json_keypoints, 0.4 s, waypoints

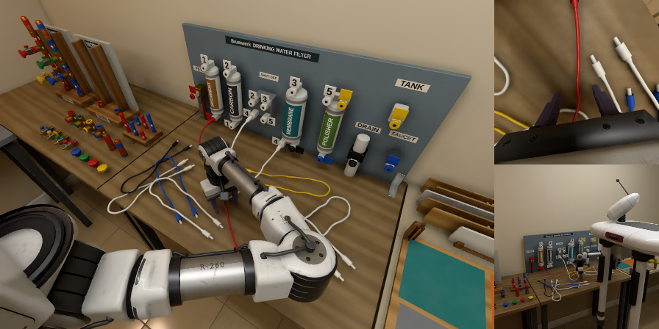R 620 23 26, -5 -10 -99, -87 49 0, 58. Base. Camera 294 -296 684, 57 39 -72, 54 -84 -4
{"arm": {"points": [625.9, 34.7, 145.1, 653.6, 4.2, 25.9, 585.9, 42.4, 25.7]}, "base": [0.0, 0.0, 0.000]}

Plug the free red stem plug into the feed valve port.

{"arm": {"points": [615.0, 39.6, 154.3, 643.3, 10.3, 34.9, 575.7, 48.6, 34.8]}}
